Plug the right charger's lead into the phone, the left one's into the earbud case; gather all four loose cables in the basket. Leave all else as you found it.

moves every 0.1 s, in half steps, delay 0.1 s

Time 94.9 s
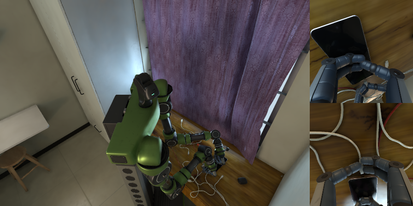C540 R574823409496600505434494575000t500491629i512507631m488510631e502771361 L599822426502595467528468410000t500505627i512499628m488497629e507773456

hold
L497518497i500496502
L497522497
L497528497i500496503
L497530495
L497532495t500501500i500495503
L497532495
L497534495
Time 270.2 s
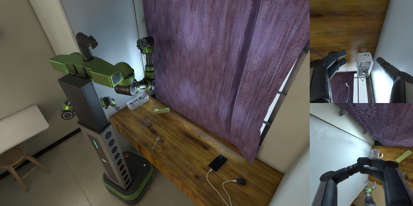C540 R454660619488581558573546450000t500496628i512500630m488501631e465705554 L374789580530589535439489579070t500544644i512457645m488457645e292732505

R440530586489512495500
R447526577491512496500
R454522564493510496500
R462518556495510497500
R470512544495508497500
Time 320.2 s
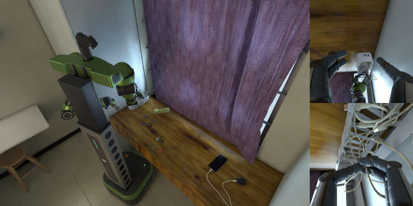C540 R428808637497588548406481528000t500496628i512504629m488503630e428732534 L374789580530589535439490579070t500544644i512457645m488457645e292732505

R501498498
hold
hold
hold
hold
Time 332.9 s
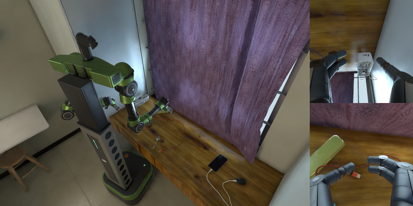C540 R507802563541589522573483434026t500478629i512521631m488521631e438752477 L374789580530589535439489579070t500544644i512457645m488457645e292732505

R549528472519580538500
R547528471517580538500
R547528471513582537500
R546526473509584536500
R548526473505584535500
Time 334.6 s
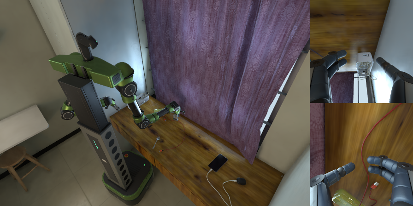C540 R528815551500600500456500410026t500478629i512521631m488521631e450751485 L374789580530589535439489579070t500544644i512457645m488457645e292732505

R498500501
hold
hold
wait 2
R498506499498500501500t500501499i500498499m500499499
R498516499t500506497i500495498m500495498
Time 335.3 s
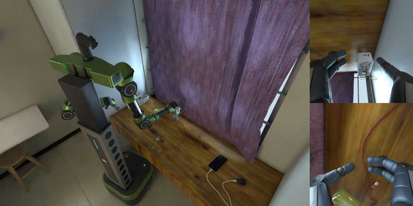C540 R528815551500600500456500410026t500478629i512521631m488521631e450751485 L374789580530589535439489579070t500544644i512457645m488457645e292732505

R498530499495500503500t500502499i500498499m500498499
R499540498495500503500t500506497i500495498m500495498
R499540498495500503500t500500501i500499500m500499500
R499534498t500504499i500496499m500496499
R500524500t500497503i500502502m500501502
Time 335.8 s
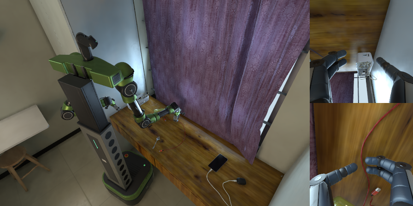C540 R527822551498600497456496410016t500483627i512516629m488517629e452751487 L374789580530589535439489579070t500544644i512457645m488457645e292732505

R500516500
R501508498500500500500t500497502i500503501
hold
Rm500501500
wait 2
Rt500504500i500495500m500495500
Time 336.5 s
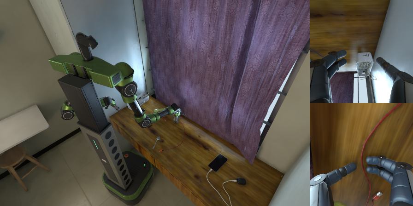C540 R528824551498600496456496410019t500481629i512518630m488518631e453750487 L374789580530589535439489579070t500544644i512457645m488457645e292732505

hold
Rt500504500i500495500m500495500
R498500499t500504501i500495500m500495500
Rt500504501i500495500m500495500
Rt500504501i500495500m500495500
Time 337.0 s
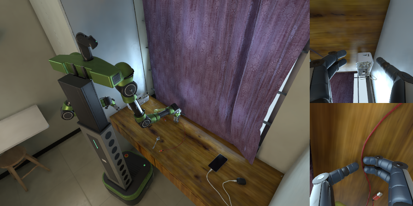C540 R528824551498600496456496410007t500487629i512512631m488511631e453750487 L374789580530589535439489579070t500544644i512457645m488457645e292732505

Rt500505500i500495500m500495500
R499502498t500505500i500495500m500495500
Rt500505500i500495500m500495500
Rt500504501i500495500m500495500
Rt500505500i500495500m500495500
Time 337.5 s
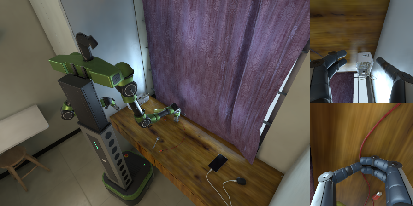C540 R527824551498600496456496410000t500493629i512505631m488505631e453750487 L374789580530589535439489579070t500544644i512457645m488457645e292732505

Rt500501499i500499499m500499499
Rt500506495i500494496m500494496
Rt500511492i500491494m500491494
Rt500514490i500488493m500488493
hold
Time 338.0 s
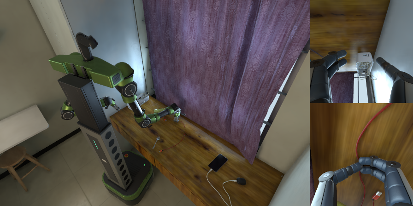C540 R527824551498600496456496410000t500495629i512503631m488503631e453750487 L374789580530589535439489579070t500544644i512457645m488457645e292732505

hold
hold
hold
hold
R500488500
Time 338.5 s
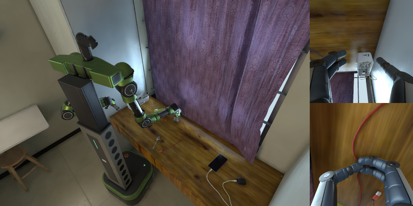C540 R527825551498600496456496410000t500495629i512502630m488503631e453750487 L374789580530589535439489579070t500544644i512457645m488457645e292732505

R500474500
R498446499505498495500
R496422499508494492500
R494396498514490485500
R494376500518486480500
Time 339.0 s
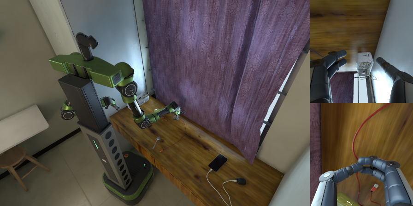C540 R527816551501600499457500410000t500495629i512502631m488502631e451751486 L374789580530589535439489579070t500544644i512457645m488457645e292732505

R491366502521482477500
R491360502521480477500
R489360503518476478500
R490360506514472479500
R490362508509470482500
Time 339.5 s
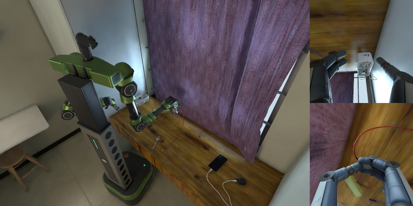C540 R526788552516598514471518406000t500495629i512502630m488502631e443752480 L374789580530589535439489579070t500544644i512457645m488457645e292732505

R489360510507468483500
R487360509506470487500
R487360509506472491500
R487362511511476499500
R486362513513480506500
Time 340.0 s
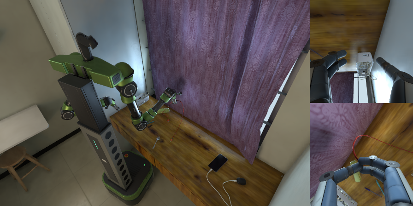C540 R524759554523595523494525403000t500495629i512502630m488502631e446752482 L374789580530589535439489579070t500544644i512457645m488457645e292732505

R484362512517484513500
R484362512519486515500
R484362514519484515500
R481364516516482510500
R479364517514478502500
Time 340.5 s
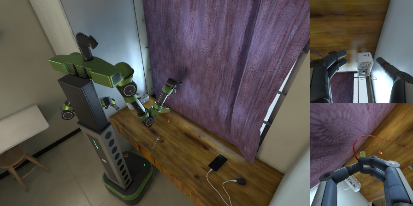C540 R521731558512592537503537407000t500495629i512502630m488502631e461748490 L374789580530589535439489579070t500544644i512457645m488457645e292732505

R476364519512474495500
R476364521512470487500
R474366520509468482500
R476380519507470481500
R479396515507474483500
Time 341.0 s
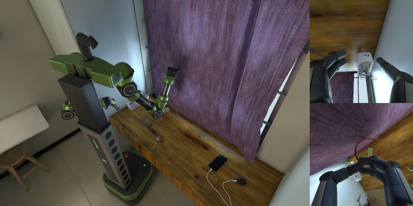C540 R516703563510588546523543413000t500495629i512502630m488502631e479739500 L374789580530589535439489579070t500544644i512457645m488457645e292732505

R484424512506482487500
R488448507503488490500
R493470502
R496486499501496498500
hold
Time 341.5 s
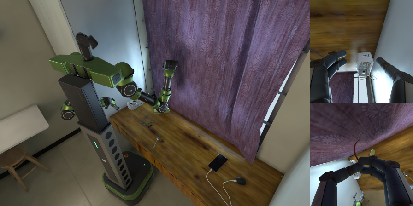C540 R514690565512586549536543417000t500495629i512502630m488502631e489731508 L374789580530589535439489579070t500544644i512457645m488457645e292732505

R499498498
hold
hold
hold
hold
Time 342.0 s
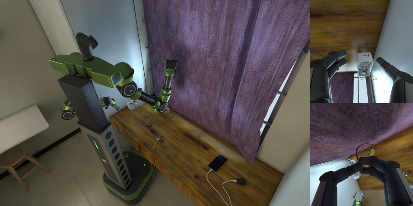C540 R514690565511586549536543417000t500495629i512502630m488502631e490730508 L374789580530589535439489579070t500544644i512457645m488457645e292732505

hold
hold
hold
hold
hold
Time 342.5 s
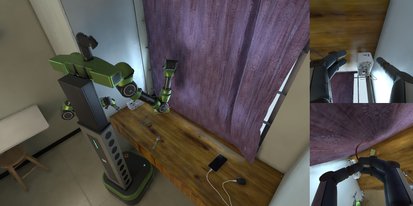C540 R514690565511586549536543417000t500495629i512502630m488502631e490730508 L374789580530589535439489579070t500544644i512457645m488457645e292732505

hold
hold
hold
hold
hold
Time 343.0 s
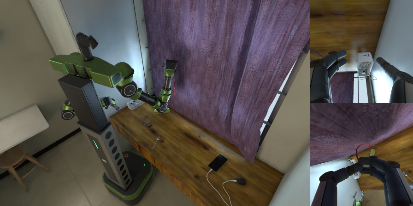C540 R514690565511586549536543417000t500495629i512502630m488502631e490730508 L374789580530589535439489579070t500544644i512457645m488457645e292732505

hold
hold
hold
hold
hold
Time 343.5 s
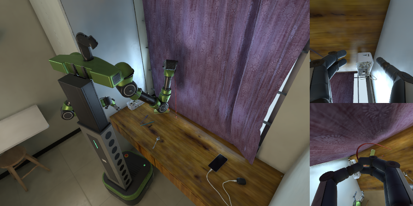C540 R514690565511586549536543417000t500495629i512502630m488502631e490730508 L374789580530589535439489579070t500544644i512457645m488457645e292732505

hold
hold
hold
hold
hold
